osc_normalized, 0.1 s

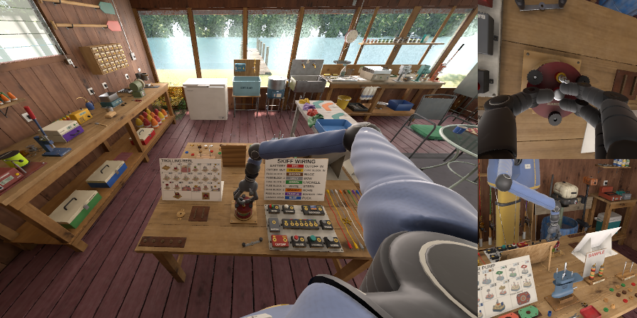R 675 -286 101, -8 21 -97, 31 93 18, 8, tips 0 -17 159, 15 13 160, -15 14 160. Base. Camera 137 -40 934, 72 -28 -63, -37 -93 0

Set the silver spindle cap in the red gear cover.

[0.000, 0.000, 0.000, 0.000, 0.000, 0.000, 1.00, 0.000, 0.000, 0.000, 0.000, 0.000, 0.000, 0.000, 0.000, 0.000, 0.000, 0.000, 0.000]
